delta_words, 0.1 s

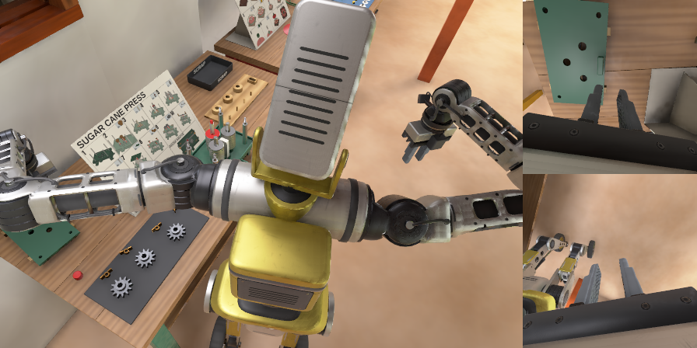R 447 668 595, 0 100 0, 96 0 27, 30. L -590 837 559, 1 100 0, 70 -1 72, 24. Base. Camera 975, 4 79 61, 100 -5 0

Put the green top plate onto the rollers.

R right 0 L left 15 down 40 near 5 ccw 6 B500500500
